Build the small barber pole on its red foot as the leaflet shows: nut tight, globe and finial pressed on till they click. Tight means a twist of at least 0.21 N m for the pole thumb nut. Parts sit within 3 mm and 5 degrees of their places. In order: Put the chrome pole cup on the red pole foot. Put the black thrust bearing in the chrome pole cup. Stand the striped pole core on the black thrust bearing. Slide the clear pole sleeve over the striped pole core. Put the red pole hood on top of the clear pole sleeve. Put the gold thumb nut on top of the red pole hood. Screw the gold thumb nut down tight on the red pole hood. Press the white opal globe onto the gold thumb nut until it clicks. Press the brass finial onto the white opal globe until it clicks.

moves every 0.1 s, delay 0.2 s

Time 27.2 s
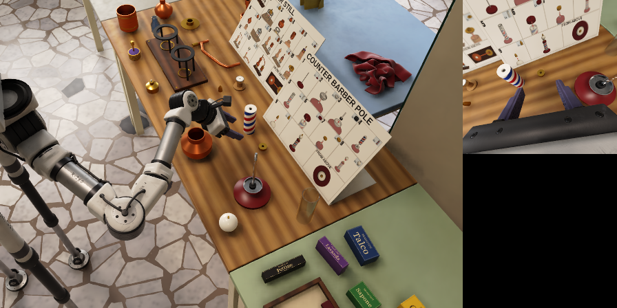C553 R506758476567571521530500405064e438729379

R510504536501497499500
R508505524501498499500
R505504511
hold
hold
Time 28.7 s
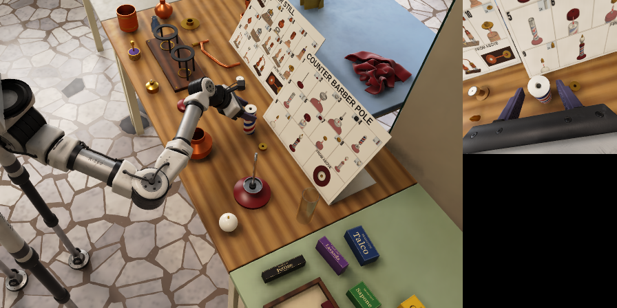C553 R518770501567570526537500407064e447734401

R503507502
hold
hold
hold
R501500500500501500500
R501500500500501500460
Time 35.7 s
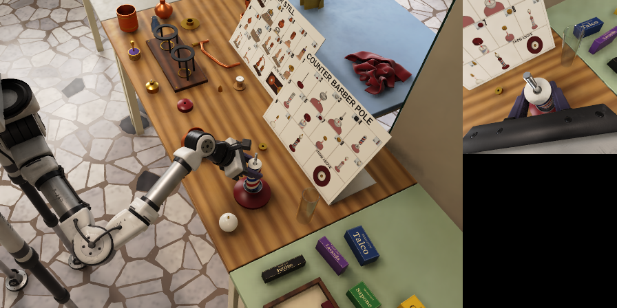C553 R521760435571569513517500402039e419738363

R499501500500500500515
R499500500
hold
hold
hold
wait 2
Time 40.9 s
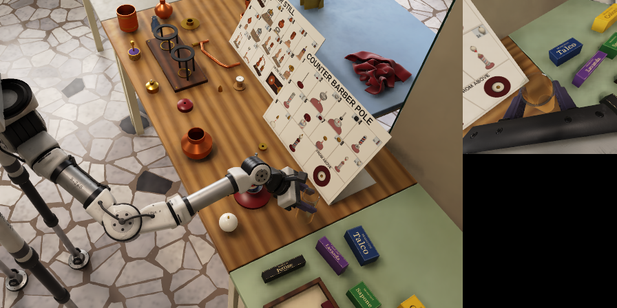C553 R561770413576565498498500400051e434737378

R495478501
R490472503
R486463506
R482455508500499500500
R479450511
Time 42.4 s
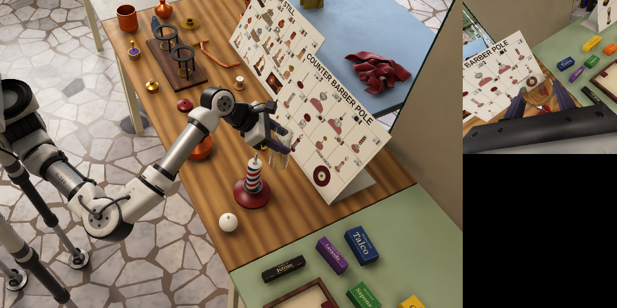C553 R532712428576565502502500400051e431711366

R479503513
R490504506
R497502502
R500500500
hold
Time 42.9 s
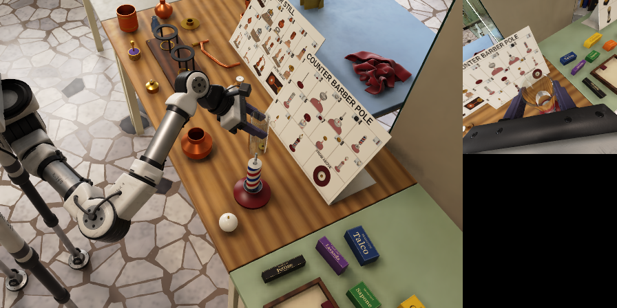C553 R521711434576565502502500400051e430710366

R499501500
R497507500
R495515499
R496523499
R499528500
R501526501
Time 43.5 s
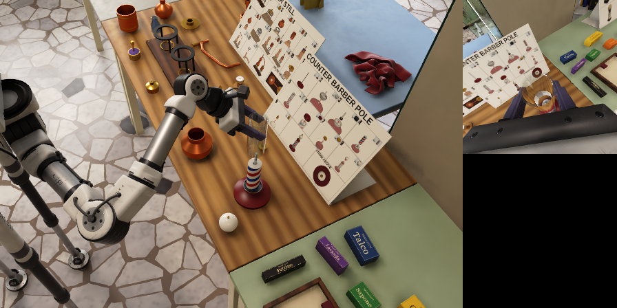C553 R519714434576565502503500400051e429712365

R501521501500499501500
R501514500
R501510500
R501508500
R500507500
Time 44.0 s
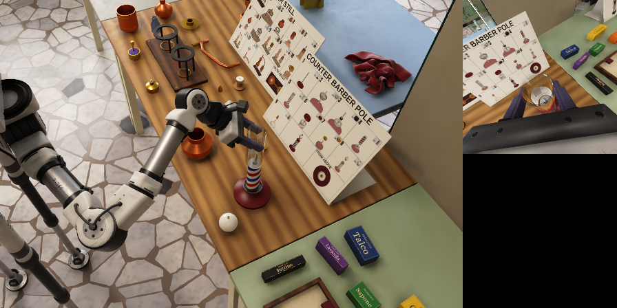C553 R520725434576565503503500400051e427719364

R500507500
R500506500
R500504500
hold
hold
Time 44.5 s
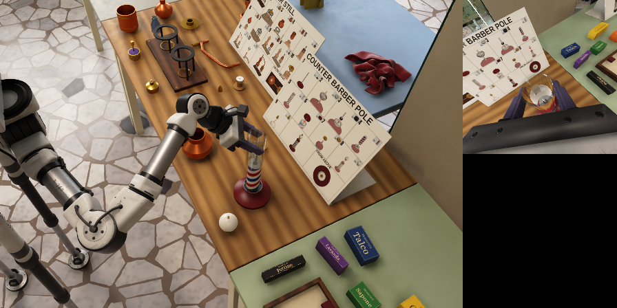C553 R520728434576565503503500400051e427721364

R500500500
R500496501
R501496500
R502497500
R502501500
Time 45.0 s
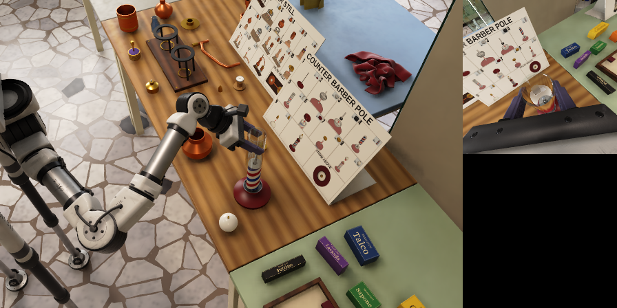C553 R520727435575566503503500400051e427720364

R501503500
R500505500
R500505500
hold
hold
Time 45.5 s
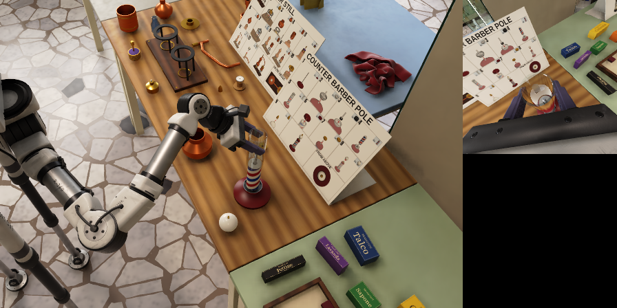C553 R520729434576565503503500400051e427721364

R500500500
hold
R500501500
R500508500e498503499
R500517500e496507498
R500527500e494514498
R500535500e493519499
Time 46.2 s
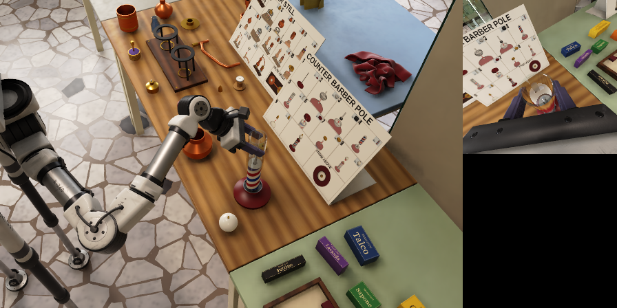C553 R521732435576565503503500400051e426723364

R500539500e492522499
R499539500e492522500
R499535500e492520500
R500529500e493517501
R500522500e495512501
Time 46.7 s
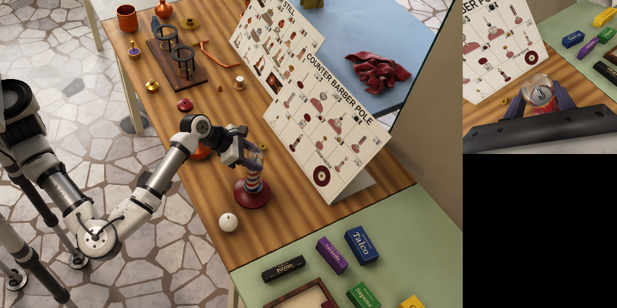C553 R521751435576565503503500400051e423733364

R500515500e497508501
R500511500e498505500
R499510500
hold
R500502500
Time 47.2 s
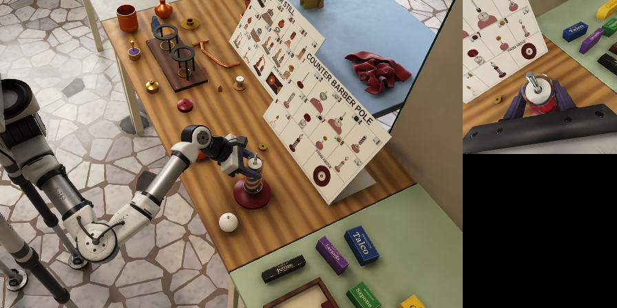C553 R521759435576565502503500400051e421737364

hold
hold
R500501500500500500515
R500500500
hold
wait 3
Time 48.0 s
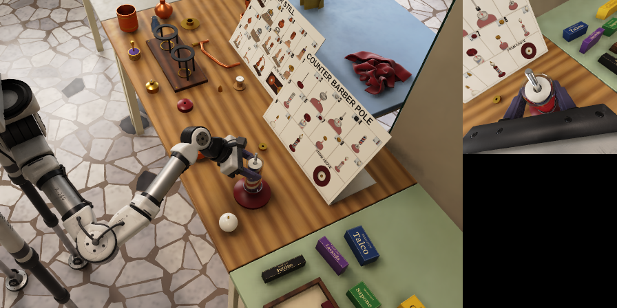C553 R521759435576565502503500400065e421737364

hold
R492498500
R482496500
R473496500
R469497503500499501500
R465499513500496501500
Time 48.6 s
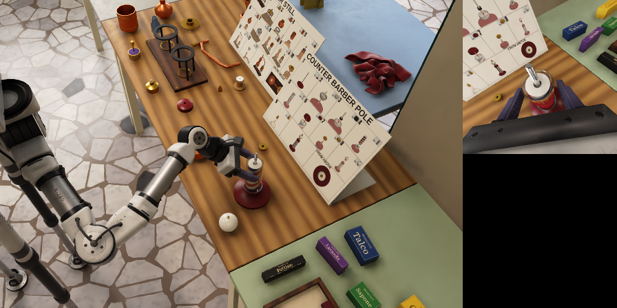C553 R516758434576565502503500400066e418738362

R463501525500493501517
R463502537500490502500e501501501
R466502546500488502500e511499508
R470502552500487502500e518499513
R472502554500486502500
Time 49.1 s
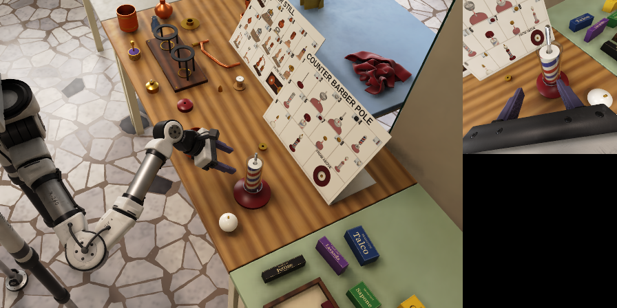C553 R498758446574566511514500401066e416739361

R473502554500485502500
R472502554499485502500
R472502554499485502500
R471503554499485502500
R470505552500485502500
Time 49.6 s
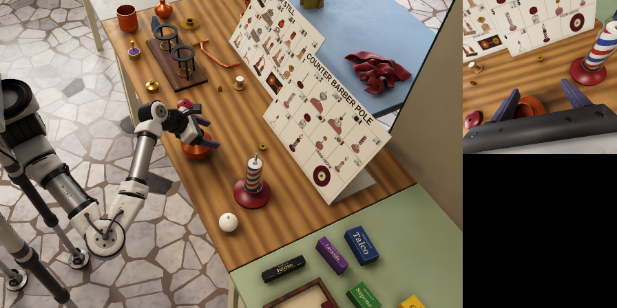C553 R485759470568568526536500407083e425740369

R468506551500485502500e522499528
R467508550499485502500e521500530
R467511549499485502500e519502532
R468516548499486502500
R471521547499487501500
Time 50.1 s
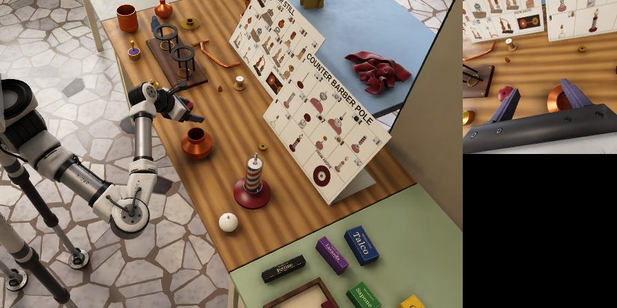C553 R467762499555571543561500421083e439740388

R477524543499488501500
R483525538500490501500
R489521529500493501500
R493516519500495500500
R497508509
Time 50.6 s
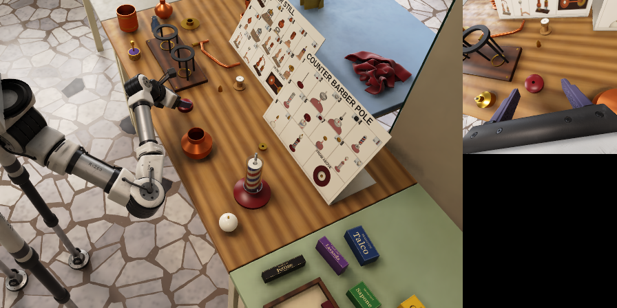C553 R455773521544573552576501435083e444745404

R499503503
hold
R500500500
R501501500
R503506502
R506512504
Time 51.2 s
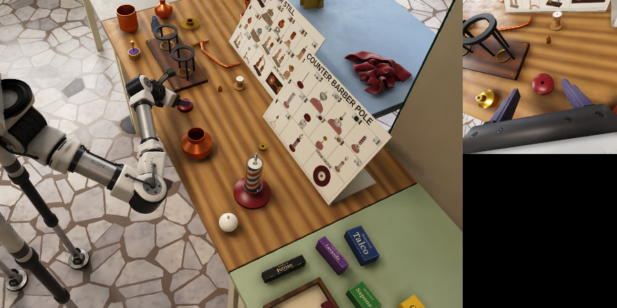C553 R454776525543573553578500437083e444746405

R508518506500499500500
R509520507
R508519507
R507517508
R505514506
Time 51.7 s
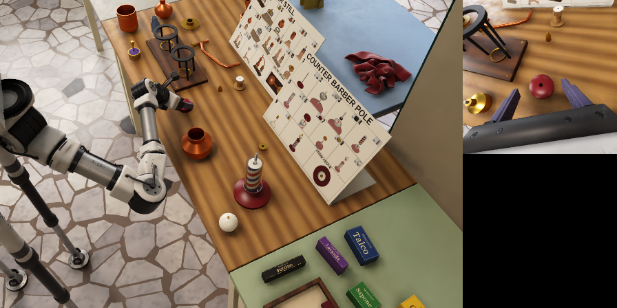C553 R457784527542573554579500438083e442749407

R504510505e501501504
R502505502
R501502501
hold
hold
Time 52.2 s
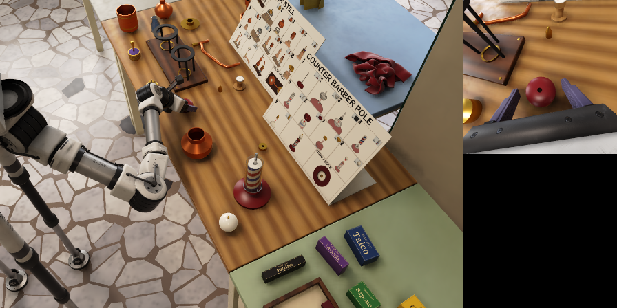C553 R459789530542573554578500438083e442750409

R500502500
R500504501499501500460
R500503501499501500460
R500501501500500500460
R500500500500500500460
R500500499500500500460
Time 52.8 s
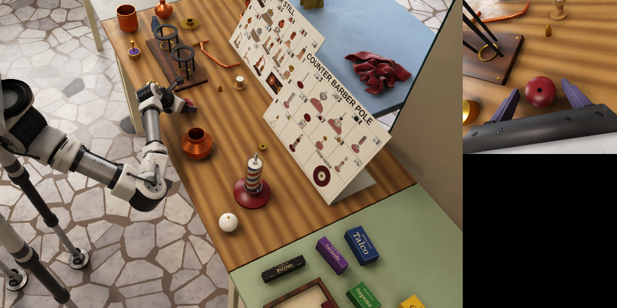C553 R459790530543574553578500437072e442751410

R500500500500500500490
R500499500500500500490
R500494500500500500490
R499487498
R499481493
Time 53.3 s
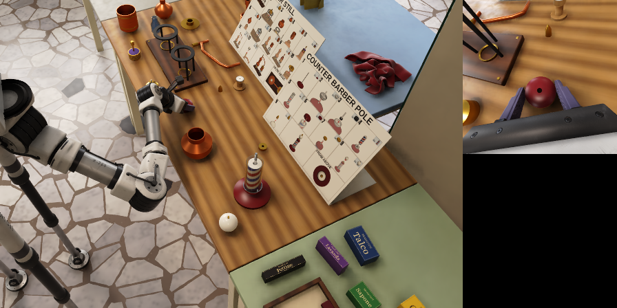C553 R459790530542574553578500437059e442751409

R500478485500502500500
R504474475500505500500
R509469467500508500500
R514467461500509500500
R517468458500510500500
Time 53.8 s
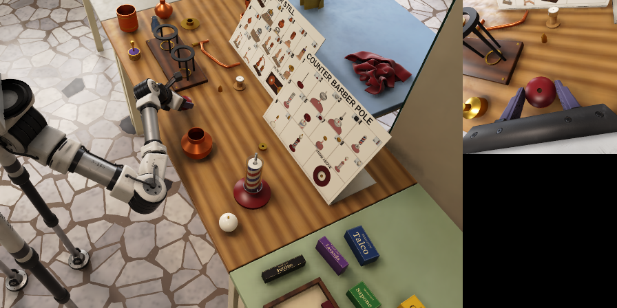C553 R460779523545573551575500434059e443746402

R520469457500511500500e494482470
R522469457500512500500
R523470456499512500500
R523471456499512500500
R524471456500512500500
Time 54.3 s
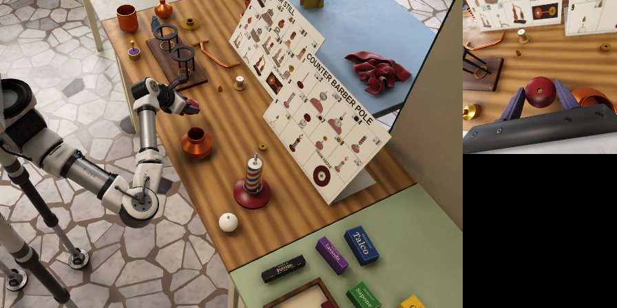C553 R468764503553573543563500423059e440740390

R524471456500513500500
R524472456500513500500
R524472457500512500500
R525473456500512500500
R525473455499512500500
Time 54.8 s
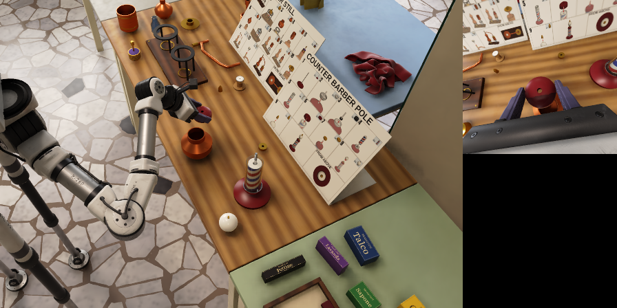C553 R481748479561573529543500410059e434732375

R525474456500511499500
R526475457500511499500
R526478460500509500500
R525482464500508500500
R521488473500506500500
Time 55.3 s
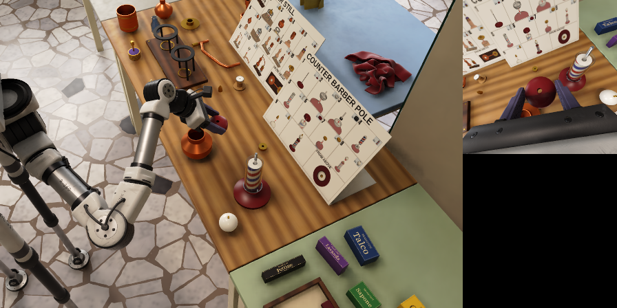C553 R494735456566573517524500403059e429725367

R515493482
R508497492499502500500
R503499497500501499500
R500500500
hold
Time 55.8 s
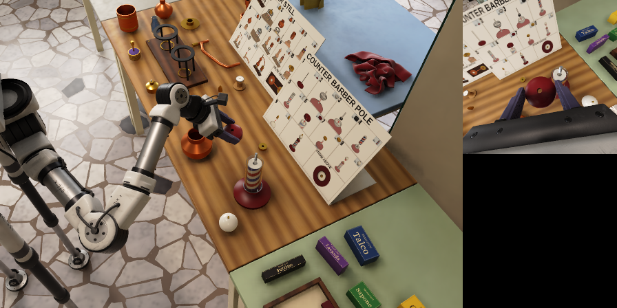C553 R502731446567573512517500402059e427723365

R501500500
R506501495
R513503490
R521504483
R526505479
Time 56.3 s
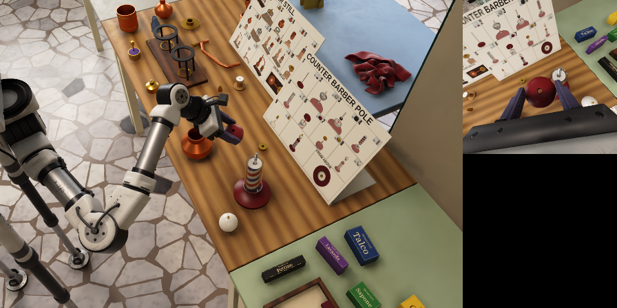C553 R504731445567573512517500402059e426723364

R524506480
R519507484
R515508490
R512509493
R508509496
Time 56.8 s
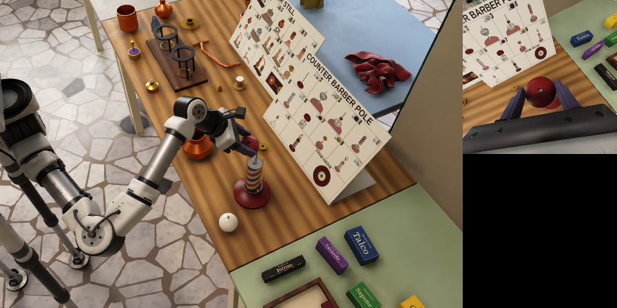C553 R515734436567573512517500402059e425725363

R505508498
R503507499
R503507499
R502507499
R500507500
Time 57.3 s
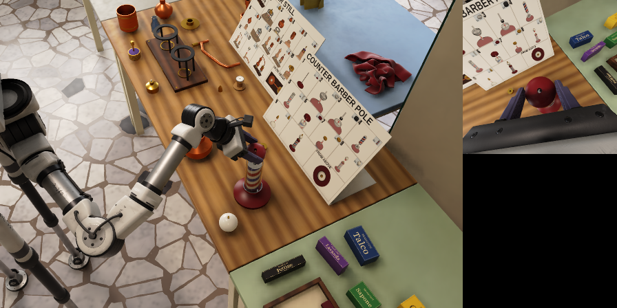C553 R519738435567573512517500402059e425727363

R499504500
hold
hold
R500507500
R500514500
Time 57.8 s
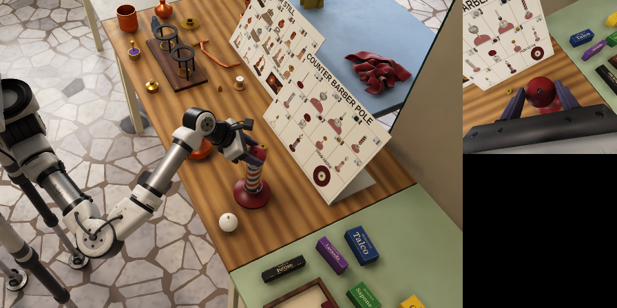C553 R519741435567573512517500402059e424729363

R500518500
R500516500
R499513500
R499510500
R499506500
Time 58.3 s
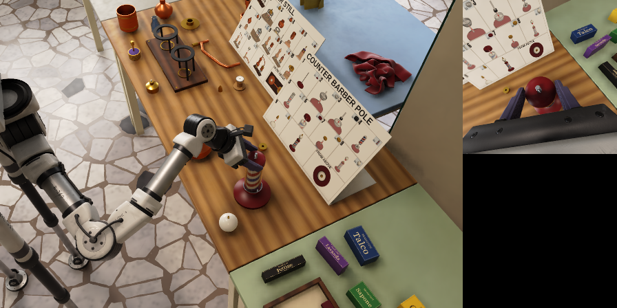C553 R519748435567573512517500402059e422733364

hold
hold
R500501500499500501514
R500500500
hold
hold
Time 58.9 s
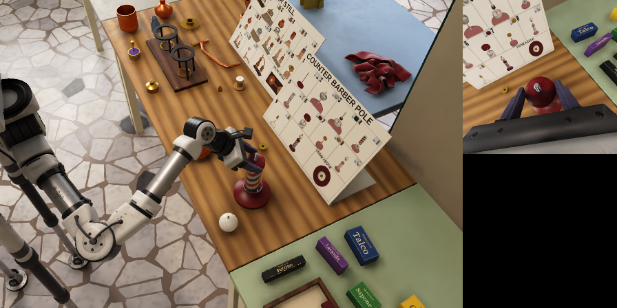C553 R519749435567573512517500402059e422733364

R499500500500500500500
hold
R500500500
hold
hold
